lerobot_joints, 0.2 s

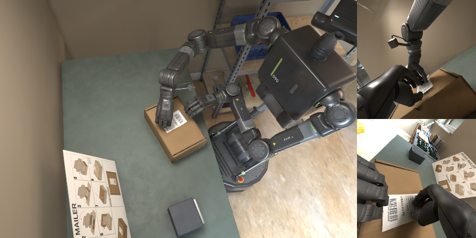R joints 51 38 -50 89 73 -67 -23, 516 -150 900, -1 -1 -100, 51 86 -1, 14, tips 15 32 124, 21 62 126, 4 61 125, -13 62 122, -28 64 109. L joints 39 -5 -91 94 -46 -95 83, 406 -153 920, 73 -2 -68, -68 3 -73, 16, tips 15 -31 125, 21 -62 125, 4 -63 125, -12 -63 121, -28 -65 110. Torso joints 331. Base. Camera 802 310 1960, -28 -37 -88, -89 45 9
{"right_j1.pos": 51.1, "right_j2.pos": 38.0, "right_j3.pos": -50.0, "right_j4.pos": 89.4, "right_j5.pos": 72.8, "right_j6.pos": -66.9, "right_j7.pos": -23.4, "right_grip.pos": 15, "right_thumb_x.pos": 14.7, "right_thumb_y.pos": 32.0, "right_thumb_z.pos": 123.9, "right_index_x.pos": 21.1, "right_index_y.pos": 61.5, "right_index_z.pos": 125.6, "right_middle_x.pos": 4.3, "right_middle_y.pos": 61.4, "right_middle_z.pos": 125.4, "right_ring_x.pos": -12.9, "right_ring_y.pos": 62.0, "right_ring_z.pos": 121.8, "right_little_x.pos": -27.9, "right_little_y.pos": 63.9, "right_little_z.pos": 109.3, "left_j1.pos": 39.0, "left_j2.pos": -5.5, "left_j3.pos": -90.7, "left_j4.pos": 93.9, "left_j5.pos": -45.9, "left_j6.pos": -95.0, "left_j7.pos": 83.1, "left_grip.pos": 17, "left_thumb_x.pos": 15.0, "left_thumb_y.pos": -31.3, "left_thumb_z.pos": 124.5, "left_index_x.pos": 20.9, "left_index_y.pos": -62.2, "left_index_z.pos": 125.1, "left_middle_x.pos": 4.4, "left_middle_y.pos": -62.5, "left_middle_z.pos": 125.2, "left_ring_x.pos": -12.3, "left_ring_y.pos": -63.1, "left_ring_z.pos": 121.3, "left_little_x.pos": -27.5, "left_little_y.pos": -64.9, "left_little_z.pos": 109.5, "t1.pos": 331.4, "forward.pos": 0.0, "left.pos": 0.0, "turn_left.pos": 0.0}

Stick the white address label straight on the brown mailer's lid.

{"right_j1.pos": 50.9, "right_j2.pos": 38.0, "right_j3.pos": -50.2, "right_j4.pos": 89.1, "right_j5.pos": 72.6, "right_j6.pos": -67.1, "right_j7.pos": -23.6, "right_grip.pos": 15, "right_thumb_x.pos": 14.6, "right_thumb_y.pos": 31.9, "right_thumb_z.pos": 123.9, "right_index_x.pos": 21.1, "right_index_y.pos": 60.9, "right_index_z.pos": 124.7, "right_middle_x.pos": 4.3, "right_middle_y.pos": 61.7, "right_middle_z.pos": 125.8, "right_ring_x.pos": -12.9, "right_ring_y.pos": 61.9, "right_ring_z.pos": 121.8, "right_little_x.pos": -27.9, "right_little_y.pos": 63.9, "right_little_z.pos": 109.3, "left_j1.pos": 39.0, "left_j2.pos": -5.6, "left_j3.pos": -90.6, "left_j4.pos": 93.8, "left_j5.pos": -45.9, "left_j6.pos": -94.9, "left_j7.pos": 83.1, "left_grip.pos": 17, "left_thumb_x.pos": 15.1, "left_thumb_y.pos": -31.2, "left_thumb_z.pos": 124.5, "left_index_x.pos": 20.9, "left_index_y.pos": -61.5, "left_index_z.pos": 125.2, "left_middle_x.pos": 4.5, "left_middle_y.pos": -62.6, "left_middle_z.pos": 125.2, "left_ring_x.pos": -12.3, "left_ring_y.pos": -63.1, "left_ring_z.pos": 121.3, "left_little_x.pos": -27.5, "left_little_y.pos": -64.9, "left_little_z.pos": 109.5, "t1.pos": 331.3, "forward.pos": -0.1, "left.pos": 0.0, "turn_left.pos": 0.0}
